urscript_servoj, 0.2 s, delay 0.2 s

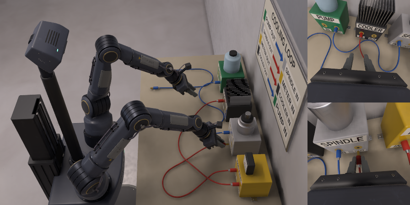R joints -38 56 -18 82 131 -20 70, 640 32 59, 63 8 -77, -1 -99 -11, 14. L joints -48 28 -68 113 -129 -14 -52, 534 301 136, 64 9 -76, 13 -99 0, 32. Torso joints 488. Base. Camera 405 -969 1386, -4 69 -72, 100 -1 -6
servoj([-0.6558, 0.9803, -0.3116, 1.4381, 2.2936, -0.3461, 1.2215]) # right
rq_move(222) # right
servoj([-0.8368, 0.4967, -1.1940, 1.9758, -2.2430, -0.2426, -0.9138]) # left
rq_move(180) # left
set_torso([0.488])
set_base([0.000, 0.000, 0.0000])

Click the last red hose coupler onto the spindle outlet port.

servoj([-0.5913, 1.0016, -0.2503, 1.3581, 2.3103, -0.3882, 1.1546]) # right
rq_move(255) # right
set_base([0.000, 0.000, 0.0001])
